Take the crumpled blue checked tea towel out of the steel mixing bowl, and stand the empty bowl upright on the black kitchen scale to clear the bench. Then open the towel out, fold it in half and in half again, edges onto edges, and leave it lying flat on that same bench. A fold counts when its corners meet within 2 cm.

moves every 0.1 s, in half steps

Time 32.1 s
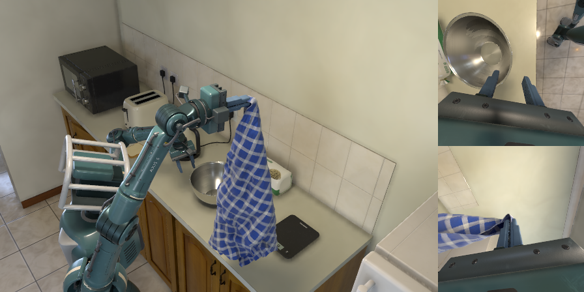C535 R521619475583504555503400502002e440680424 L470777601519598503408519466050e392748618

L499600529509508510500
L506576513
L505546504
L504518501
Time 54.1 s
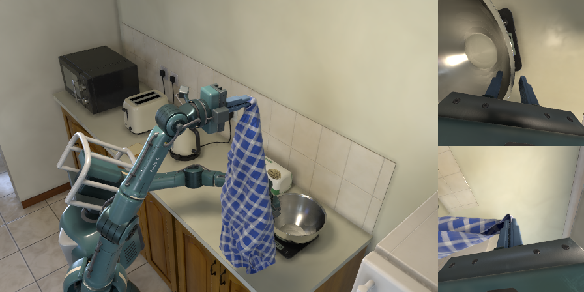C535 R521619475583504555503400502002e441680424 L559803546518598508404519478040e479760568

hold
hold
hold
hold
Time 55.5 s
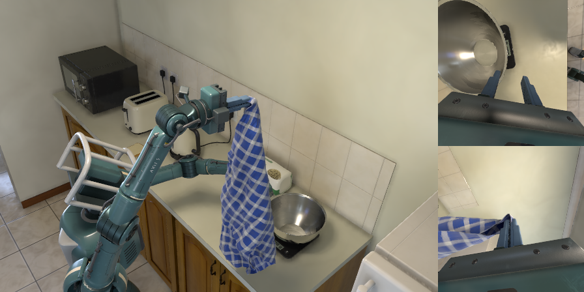C535 R521619475583504555503400502002e441680424 L549783543527596491407524472045e472756583

L421448489438494468500
L418452485433496468500
L418456481432498472500e382544590
L415466475432500474500
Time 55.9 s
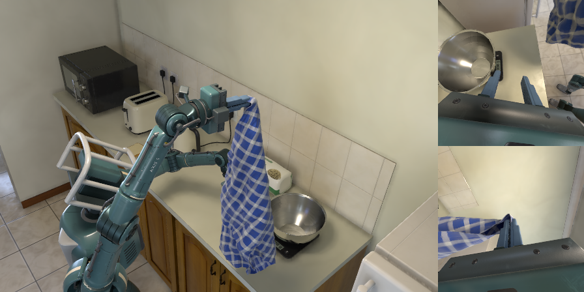C535 R521619475583504555503400502002e441680424 L533773541548574453414529457045e451767604

L408476465432504476500
L408490456434508480500
L412502453436512485500e384502538
L418508454442512488500
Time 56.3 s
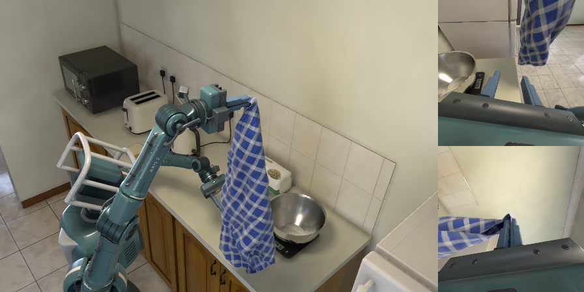C535 R521619475583504555503400502002e441680424 L514770532553538424415520450045e425770615

L429510459450510489500
L438514464458510491500
L443514466460510492500
L436514463457512493500
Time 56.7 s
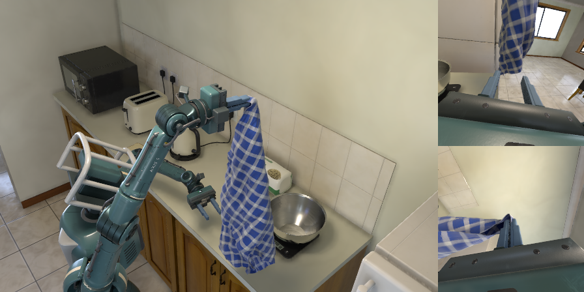C535 R521619475583504555503400502002e441680424 L500773524549507413413510452045e412776615

L427516458453514491500
L424516459452514490500
L436512467458510491500
L455508478472508493500e450580428
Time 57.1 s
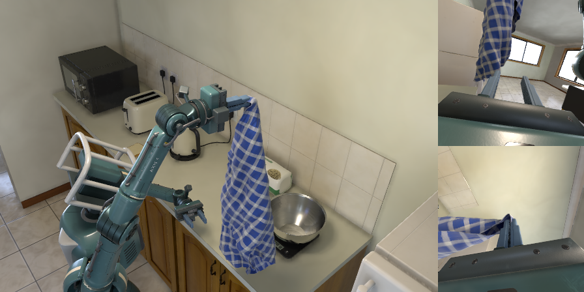C535 R521619475583504555503400502002e441680424 L486776517540475412409501458045e398802601

L477504489487504496500e477538460
Le493512486
hold
hold
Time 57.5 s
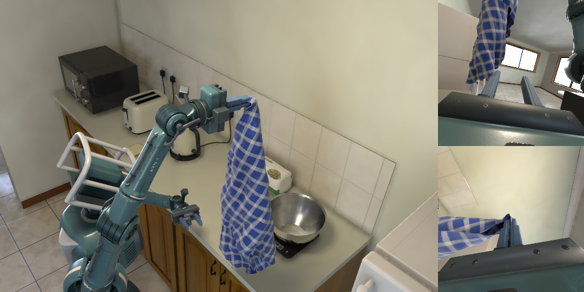C535 R521619475583504555503400502002e441680424 L483776515538469413409500460045e395808596

hold
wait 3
R500500500506500505500
R500500500514500509500
R500500500520500514500e506504496
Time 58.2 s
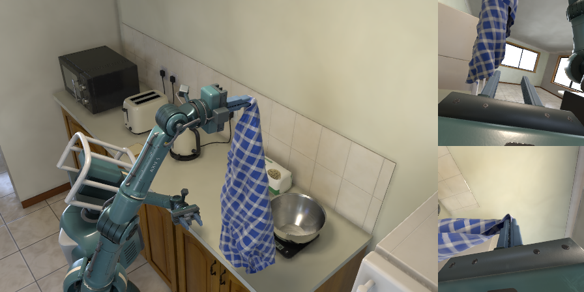C535 R521619475583504555506400497002e441680424 L483776515538469413408500460045e395807596

R500500500524502516500
R500500500527502517500e508504497
R499500502531502519500
R500500500535502524500
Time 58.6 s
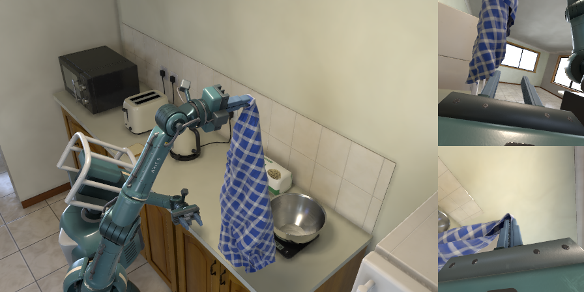C535 R521619475583504555519404478001e442681424 L483776515538469413408500460045e395807596

R500500500537502524500
R500500500541502526500
R500500500544502528500
R500500500546502529500
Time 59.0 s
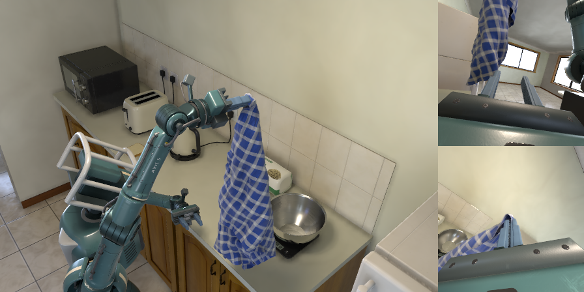C535 R521619475583504555535419452001e442681424 L483776515538469413408500460045e395807596

R500500500548502530500
R500498500549502532500
R501498498551502533500
R500500500551502533500
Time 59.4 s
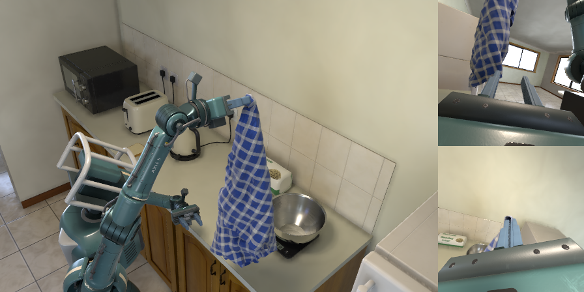C535 R521619475583504555549450429001e442681424 L483776515538469413408500460045e395807596

R500500500552502534500
R498500499552502534500e507502499
R499500502552502534500
R502500501552502534500
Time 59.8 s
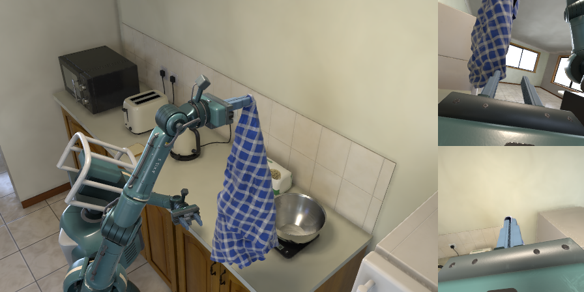C535 R521619475583504555556493417001e443681424 L483776515538469413408500460045e395808596

R500500500552504534500
R500500500552504534500
R498498499551502533500
R500500500551502533500
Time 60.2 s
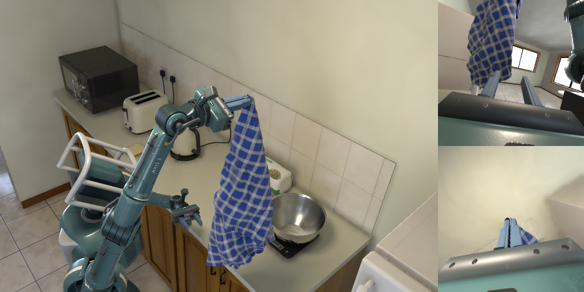C535 R521619475583504555550536422001e443681424 L483776515538469413408500460045e395808596

R500500500549502532500
R500500500548502530500
R500500500546502529500
R500500500543502527500
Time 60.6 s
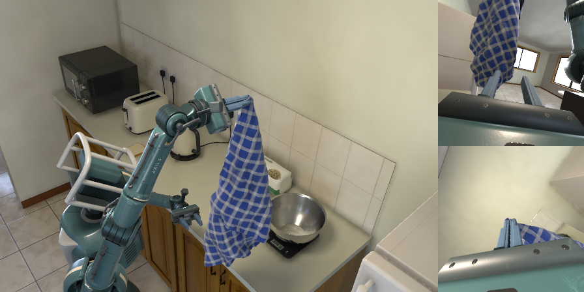C535 R521619475583504555537570439001e443681423 L483776515538469413408500460045e395808596

R500498500539502525500
R500500500537502524500
R500500500534502523500
R500500500531502519500
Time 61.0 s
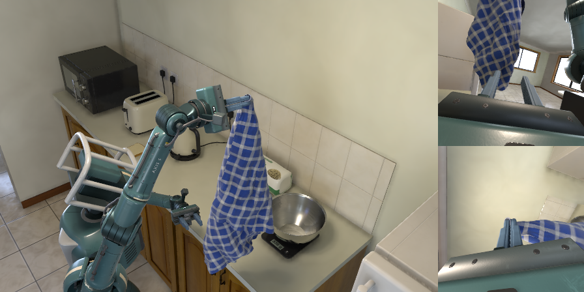C535 R521619475583504555522589460001e443681424 L483776515538469413408500460045e395808596

R500500500525502517500
R500500500523500513500
R500500500517500510500
R500500500510500507500
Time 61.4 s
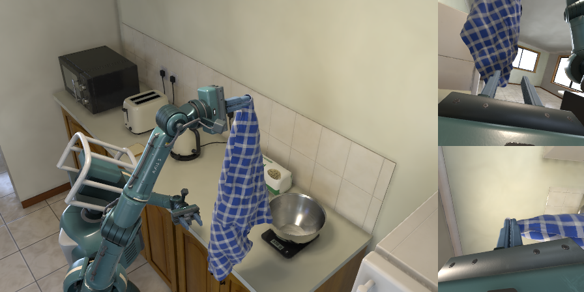C535 R521619475583504555512596475001e443681423 L483776515538469413408500460045e395808596

hold
hold
hold
hold
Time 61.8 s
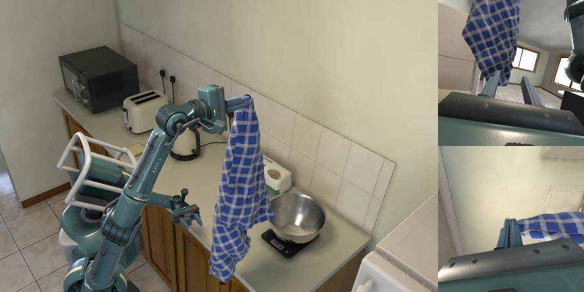C535 R521619475583504555511597476001e443681424 L483776515538469413408500460045e395808596

hold
R500498500
hold
hold
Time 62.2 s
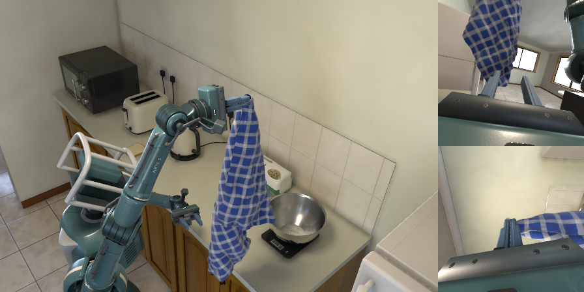C535 R521619475583504555511596476001e443681424 L483776515538469413408500460045e395808596

R500500500
hold
hold
hold
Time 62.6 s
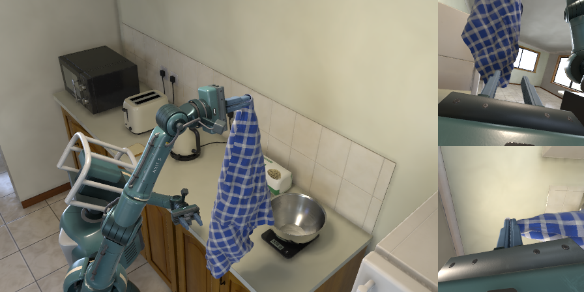C535 R521619475583504555511596476001e443681424 L483776515538469413408500460045e395808596

hold
hold
hold
hold
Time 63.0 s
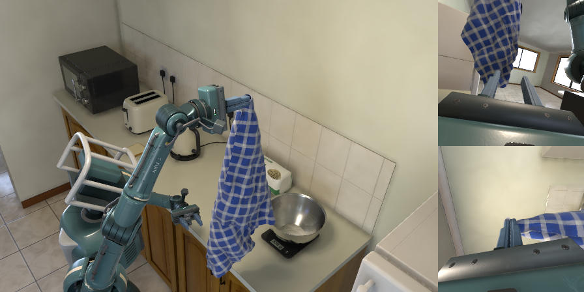C535 R521619475583504555511596476001e443681424 L483776515538469413408500460045e395808596

hold
hold
hold
hold
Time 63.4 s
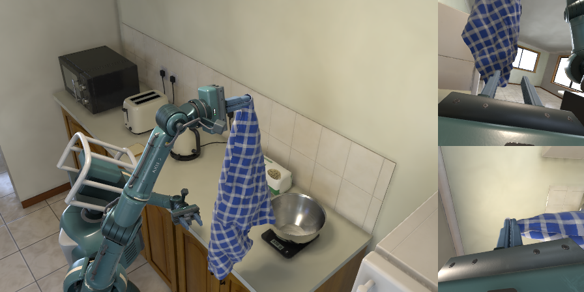C535 R521619475583504555511596476001e443681424 L483776515538469413408500460045e395808596

hold
hold
hold
hold
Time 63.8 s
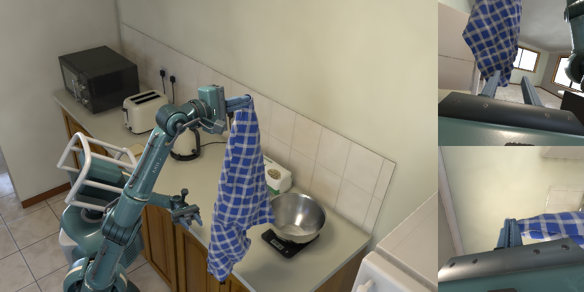C535 R521619475583504555511596476001e443681424 L483776515538469413408500460045e395808596

hold
R500500500497500496500 L511502501
R500500500490500493500 L520504501502498501500e515510492
R501500498483500490500 L526504501502496501500e517514488
R500500500479500488500 L526504501502496501500e516512490
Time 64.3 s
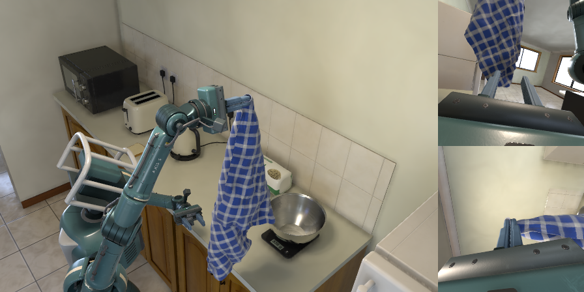C535 R521619475583504555516594470001e443681424 L486777515540470413409500459045e398809595

R499500502476498484500 L528506502502496501500
R500500500475498483500 L529506500502496501500
R501500498470498479500 L527506500502494501500
R500500500468498478500 L526504501
